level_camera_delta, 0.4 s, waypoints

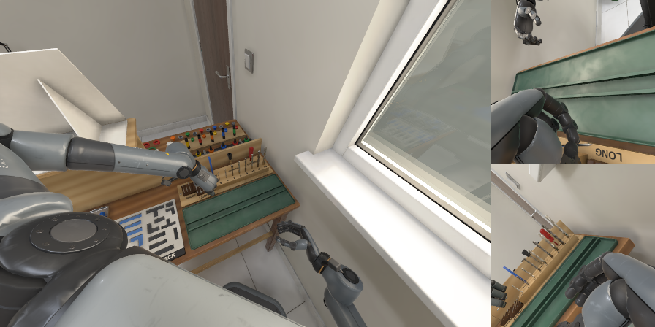R 126 609 209, -95 17 26, 29 16 94, 30, tips 17 23 123, 26 70 125, 6 70 124, -15 70 121. L -167 593 385, -18 93 32, -89 -29 34, 0, tips 17 -39 107, 24 -51 109, 6 -45 65, -13 -42 58. Base. Head 20 48. Camera 666, 0 74 67, 100 0 0

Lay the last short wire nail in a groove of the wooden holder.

R500500500500500500501t500500500i500500500m500500500r500500500 L480497518503446489500t501497499i500503498m500500500r500501501 B500500500
